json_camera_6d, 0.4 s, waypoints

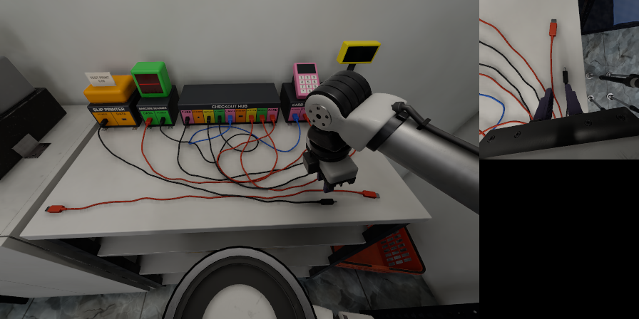R 200 53 423, 29 60 75, 14 75 -65, 23. Base. Head 0 49. Camera 429, 0 -66 -75
{"arm": {"position": [0.200, 0.053, 0.423], "rotation": [0.947, -0.294, -0.128, 0.143, 0.746, -0.650], "gripper": 0.023}, "base": [0.000, 0.000, 0.000], "head": [-0.002, 0.849]}

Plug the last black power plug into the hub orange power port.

{"arm": {"position": [0.232, 0.078, 0.431], "rotation": [0.956, -0.208, -0.206, 0.022, 0.752, -0.659], "gripper": 0.023}, "base": [0.000, 0.000, 0.000], "head": [-0.002, 0.846]}
